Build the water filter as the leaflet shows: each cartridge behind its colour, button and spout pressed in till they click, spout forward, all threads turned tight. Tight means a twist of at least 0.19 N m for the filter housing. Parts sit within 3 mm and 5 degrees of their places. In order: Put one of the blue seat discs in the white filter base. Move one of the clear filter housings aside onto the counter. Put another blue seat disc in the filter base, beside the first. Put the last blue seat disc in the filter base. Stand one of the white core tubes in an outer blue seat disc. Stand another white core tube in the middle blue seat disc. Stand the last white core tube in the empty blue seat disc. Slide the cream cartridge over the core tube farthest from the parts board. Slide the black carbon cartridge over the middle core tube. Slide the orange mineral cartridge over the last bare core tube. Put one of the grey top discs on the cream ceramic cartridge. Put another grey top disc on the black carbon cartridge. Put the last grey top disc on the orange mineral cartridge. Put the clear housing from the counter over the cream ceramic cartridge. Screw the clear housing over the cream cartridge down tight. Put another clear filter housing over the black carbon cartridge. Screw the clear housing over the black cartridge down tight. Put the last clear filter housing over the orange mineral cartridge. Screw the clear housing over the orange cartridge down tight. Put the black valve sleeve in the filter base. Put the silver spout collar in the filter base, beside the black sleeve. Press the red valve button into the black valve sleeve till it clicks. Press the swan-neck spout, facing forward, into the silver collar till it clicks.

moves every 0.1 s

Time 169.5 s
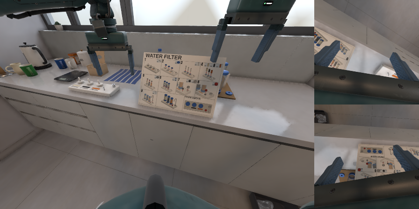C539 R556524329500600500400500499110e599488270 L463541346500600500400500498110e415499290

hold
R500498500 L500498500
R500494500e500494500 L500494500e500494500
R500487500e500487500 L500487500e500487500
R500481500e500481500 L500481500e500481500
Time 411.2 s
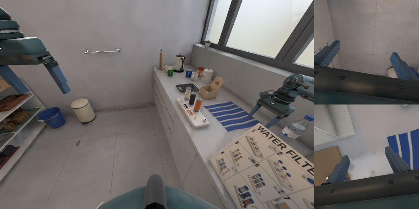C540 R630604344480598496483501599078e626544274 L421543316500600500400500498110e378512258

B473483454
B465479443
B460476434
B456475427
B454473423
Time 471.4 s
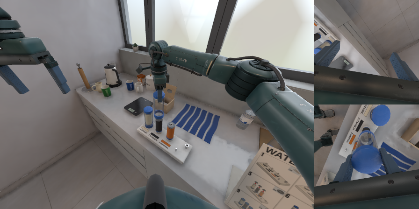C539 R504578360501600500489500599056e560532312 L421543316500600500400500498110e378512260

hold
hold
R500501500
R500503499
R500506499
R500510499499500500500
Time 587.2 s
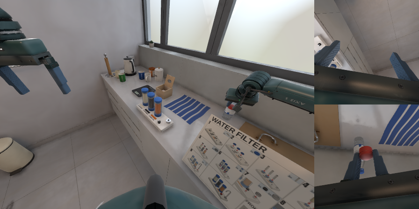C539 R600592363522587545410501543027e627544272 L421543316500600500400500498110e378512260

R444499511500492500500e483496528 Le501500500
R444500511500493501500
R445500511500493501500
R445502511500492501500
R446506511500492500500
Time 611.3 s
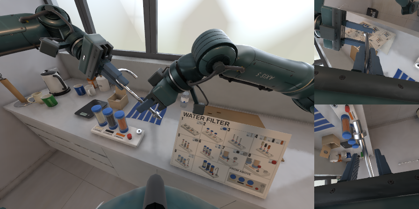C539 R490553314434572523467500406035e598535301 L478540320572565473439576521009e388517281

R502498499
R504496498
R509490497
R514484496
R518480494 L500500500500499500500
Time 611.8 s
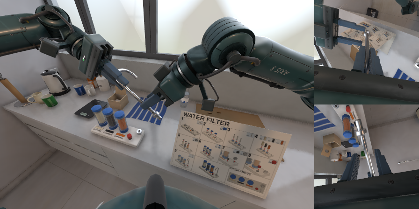C539 R494548312434572523467500406035e601533299 L478540320572565473439576521009e388517281

R519479493 L500501501500497501500
R516482494 L500504504500494502500
R511488496 L500506507500490503500
R506494498 L500508509500486504500
R502497499 L500510510501483505500
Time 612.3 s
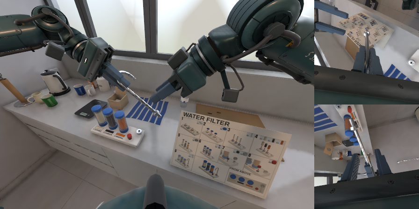C539 R500542310434572523467500406035e606531295 L478542322572568483433574512009e387516279

L499511510501481505500
L499511510501480505500e496491488
L498511511500480505500e498489489
L499511511500481505500
L498512510499481505500
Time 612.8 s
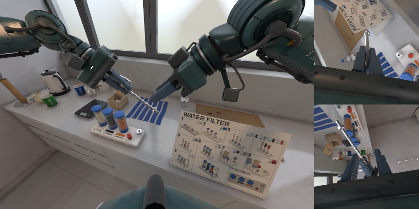C539 R500541310434572523467500406035e606531295 L477549328566575510427566486009e385512273

L498512510499481506500
L498511510498481505500
L498511510498481505500
L498511509498481505500e512479496
L497511509498481505500e514479497
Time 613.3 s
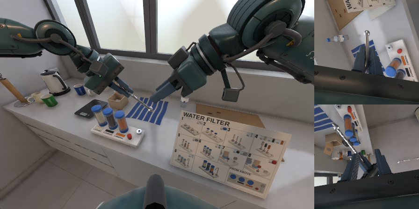C539 R500541310435572523467500406035e606531295 L476555333552581528430559459009e389504272

L497511509498481505500e512486502
L497511508497481505500e510494508
L498511508497481504500e512494509
L498511508496481503500e514491508
L497511508496481503500e515494510
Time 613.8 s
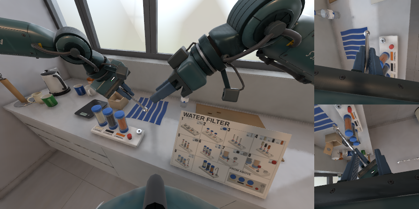C539 R500541310435572523467500406035e606531295 L475561338534586538445551434009e395499274

L497511508496480504500e516494511
L497511508496480503500e518492510
L498511507495481502500e516495511
L498511506495481502500e514500513
L498511507495481502500e516499512
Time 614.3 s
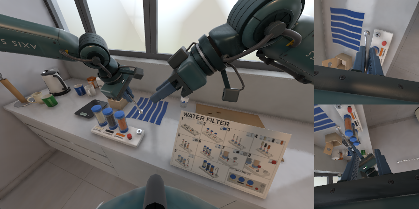C539 R500541310435572523467500406035e606531295 L474567341516591539469542415009e404497281

L497511507495481502500
L497511506495481502500
R500500500 L498511506495481501500e517500512
L498511506495481501500e512506514
L498510506495481500500e512507514
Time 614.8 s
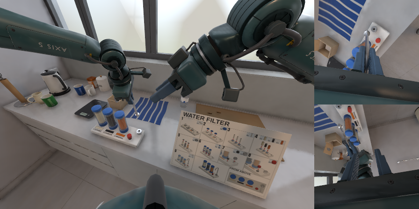C539 R500541310435572523467500406035e606531295 L472572345501594533500533406009e412496287

L499510506495481500500
L499511506495481500500
L499511505495481499500
L499511505495481499500
L499510506495481498500
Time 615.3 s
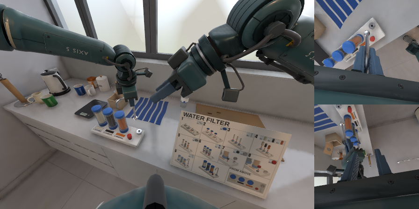C539 R500541310435572523467500406035e606531295 L472577347493597524530525408009e419499292

L500510506495481498500e505514512
L500511505496481498500e503516512
L500511505496481497500e505512510
L500510506496481497500
L500510506496481497500
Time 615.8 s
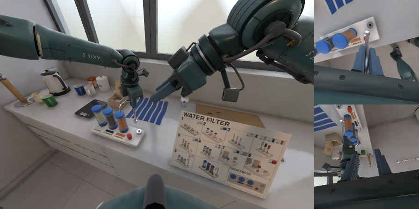C539 R500541310435572523467500406035e606531295 L472584351491599512563515424009e422505298

L500511506496481497500
L501510506496481496500
L501510506496481496500
L501510506497482496500e498516507
L501511506497482496500e496517507
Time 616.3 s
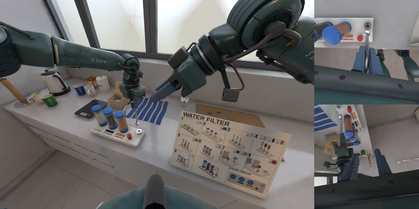C539 R500541310435572523467500406035e606531295 L472589354495600503586506449009e424511302

L500513506498483496500
L501514505498486497500
L501513503499490498500
L501510502500494498500
L500507500500497499500
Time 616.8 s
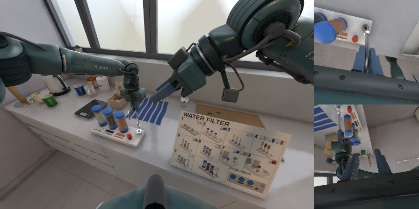C539 R500542310435572523467500406035e606531295 L472596356500600500594500467009e424516304

hold
L500501500
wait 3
L500500500
L500501500
L499503501
L499505501
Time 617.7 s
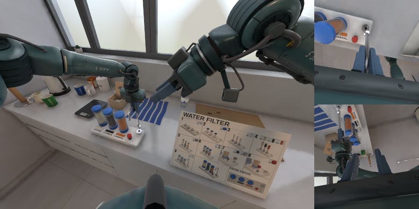C539 R500542310435572523467500406035e606531295 L472597356500600500594500467009e424517304

L499505501
L499505500
L499506500
L499506500
L499506501
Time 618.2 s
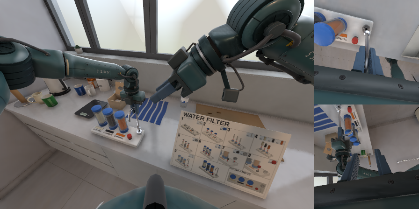C539 R500542310435572523467500406035e606531295 L472600356500600500594500467009e424519305

L499506501
L499506501501500500500
L499505501
L499505501
L499505500
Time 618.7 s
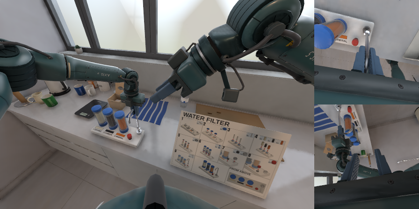C539 R500542310435572523467500406035e606531295 L471603357500600501594501467009e424520305

L499506500
L500506500
L500506500
L500506500e497508501
L500506500e497510502
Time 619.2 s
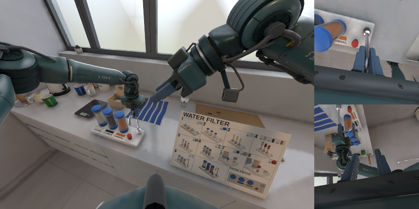C539 R500541310434572523467500406035e606531295 L471606357500600501594500467009e423523306

L500506500e497508501
L500506500
L500505500
L500505500
L500504500
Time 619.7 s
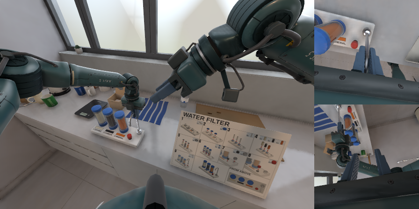C539 R500541310435572523467500406035e606531295 L471609357500600501594500467009e423525307

L500504499
hold
L500500501
L500500500
L500501500
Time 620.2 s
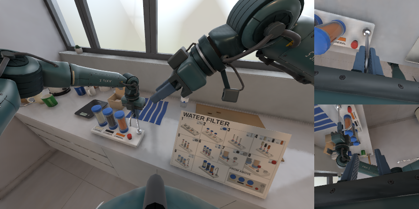C539 R500542310435572523467500406035e606531295 L471608357500600501594500467009e423525307

hold
hold
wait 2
L499502499
L499503499
L500504499
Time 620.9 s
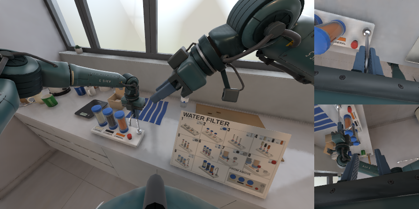C539 R500541310434572523467500406035e606531296 L471609357500600501594500467009e423525307

L500505500499500500500
hold
L500500501500500500500
L500500500
hold
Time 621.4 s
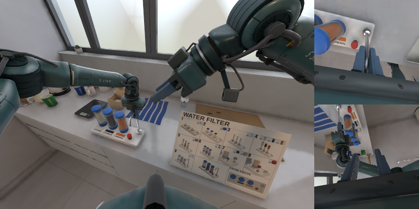C539 R500541310435572523467500406035e606531295 L471608357500600501594500467009e423525307

hold
hold
L500501500
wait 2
L500502499499501500500
L500503499
L500505499
L500507499
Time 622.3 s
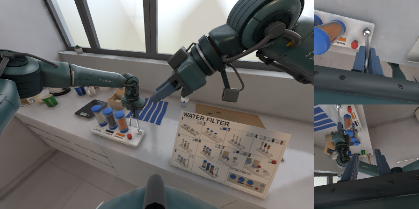C539 R500541310434572523467500406035e606531296 L471609357500600501594501466009e423526307

L500509499
L500511500
L500501501500500500500
L499500501
hold
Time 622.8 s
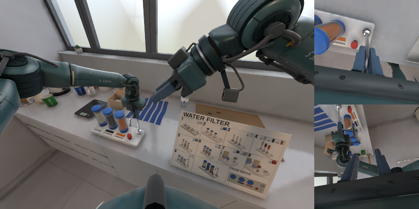C539 R500542310435572523467500406035e606531295 L471609356500600501594501466009e423525307

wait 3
L499499500499500499500
L499498500
L499497500
L499496500
hold
hold
L499495500
hold
hold
L500500500500500500500
hold
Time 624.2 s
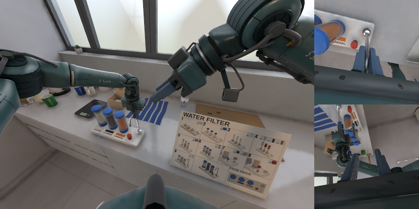C539 R500541310434572523467500406035e606531295 L471609356500600501594501467009e423526306

hold
hold
L500500500500500500523
hold
hold
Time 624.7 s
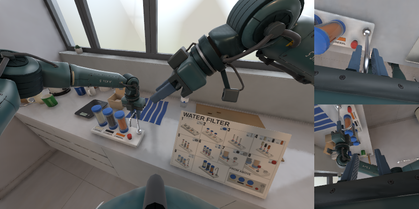C539 R500541310435572523467500406035e606531295 L471609357500600501594501467026e423526307

hold
hold
hold
L499497500
L499491500
L499483500
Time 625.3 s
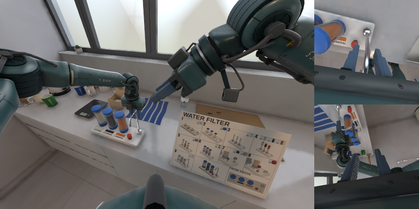C539 R500541310435572523467500406035e606531295 L471608357500600501594501467032e422525306

L499475499499500500500
L499468497
L497463493
L494461486
L492463478
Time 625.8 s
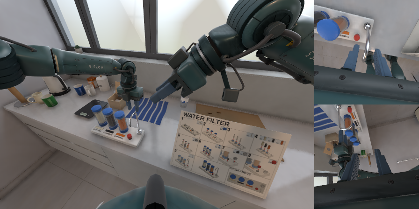C539 R500541310434572523467500406035e606531295 L470591353500600501594500467032e419517302

L490467473
L489474472
L491481476e484485483
L494488483e490489488
L497493491
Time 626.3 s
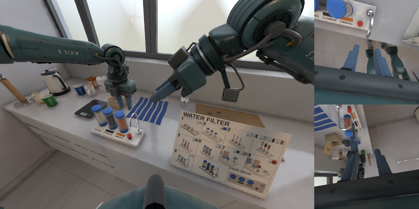C539 R500541310434572523467500406035e606531296 L465578341500600501594500467032e410508294

hold
L499500499
hold
L500500500
hold
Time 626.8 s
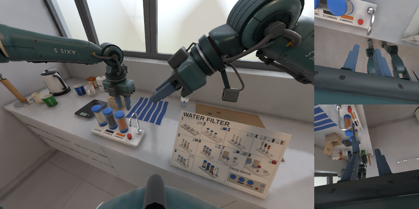C539 R500541310435572523467500406035e606531295 L465578340500600500594500467032e409507293

hold
hold
hold
hold
hold
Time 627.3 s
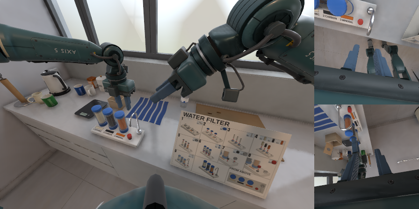C539 R500541310435572523467500406035e606531295 L465578340500600500594500467032e409507293

done
